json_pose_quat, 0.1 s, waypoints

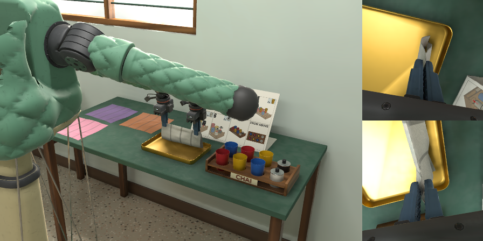R 629 -412 883, 10 -1 -100, 99 -8 10, 8. L 644 -227 882, 10 -1 -99, 99 -8 10, 2. Base. Camera -855 -1087 1626, 82 42 -39, 46 -89 1
{"right": {"position": [0.629, -0.412, 0.883], "rotation": [0.036, 0.734, 0.678, 0.034], "gripper": 0.008}, "left": {"position": [0.644, -0.227, 0.882], "rotation": [0.038, 0.735, 0.676, 0.034], "gripper": 0.002}, "base": [0.000, 0.000, 0.000]}

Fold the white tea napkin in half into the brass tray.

{"right": {"position": [0.611, -0.411, 0.870], "rotation": [0.081, 0.730, 0.674, 0.075], "gripper": 0.007}, "left": {"position": [0.627, -0.226, 0.871], "rotation": [0.082, 0.732, 0.672, 0.076], "gripper": 0.000}}
